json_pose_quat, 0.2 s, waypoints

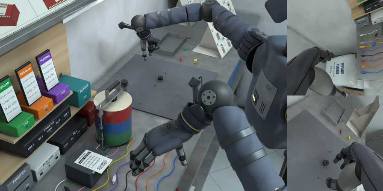R 409 -657 175, -5 9 -99, -53 -85 -5, 25, tips 15 19 124, 15 74 126, 6 44 74, -10 40 66, -21 39 60. L 475 270 375, 0 0 -100, -100 0 0, 96, tips 15 12 123, 21 -106 124, 4 -106 125, -13 -107 122, -28 -104 102. Base. Camera 575 861 973, -8 -82 -56, -100 8 2
{"right": {"position": [0.409, -0.657, 0.175], "rotation": [0.038, -0.960, 0.275, 0.036], "gripper": 0.025, "thumb": [0.015, 0.019, 0.124], "index": [0.015, 0.074, 0.126], "middle": [0.006, 0.044, 0.074], "ring": [-0.010, 0.040, 0.066], "little": [-0.021, 0.039, 0.060]}, "left": {"position": [0.475, 0.270, 0.375], "rotation": [0.001, 0.707, -0.707, 0.000], "gripper": 0.096, "thumb": [0.015, 0.012, 0.123], "index": [0.021, -0.106, 0.124], "middle": [0.004, -0.106, 0.125], "ring": [-0.013, -0.107, 0.122], "little": [-0.028, -0.104, 0.102]}, "base": [0.000, 0.000, 0.000]}

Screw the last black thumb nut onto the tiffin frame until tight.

{"right": {"position": [0.377, -0.679, 0.142], "rotation": [0.037, -0.941, 0.332, 0.046], "little": [-0.021, 0.039, 0.059]}}
